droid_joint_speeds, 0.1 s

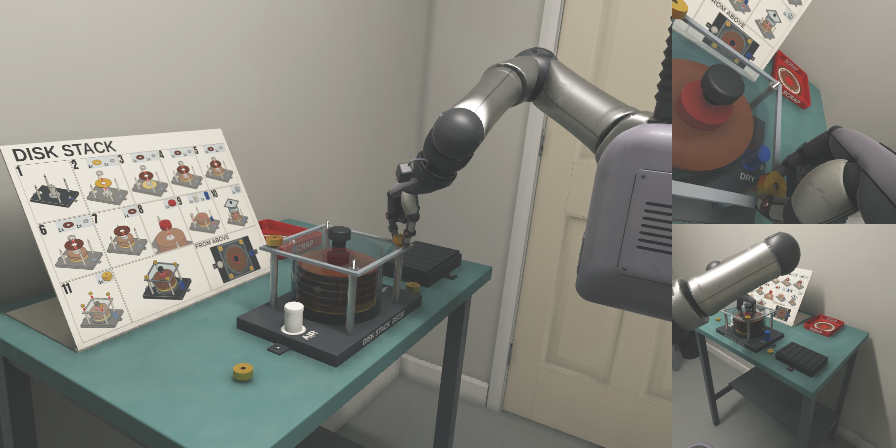R joints 120 31 70 131 77 92 -54, 402 -38 137, 0 1 -100, 87 -49 0, 9, tips 13 24 104, 13 55 105, 6 36 59, -8 34 53. Torso joints 767. Base. Camera 33 727 388, 52 -81 -27, -83 -55 5

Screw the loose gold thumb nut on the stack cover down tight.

[-0.05, -0.30, 0.02, -0.35, 0.46, 0.38, 0.81, 1.00, 0.001, 0.012, -0.004, 0.000, 0.000, 0.000, 0.000, 0.000, -0.009, 0.000, 0.000, 0.000, 0.001, 0.000, 0.000, 0.00]
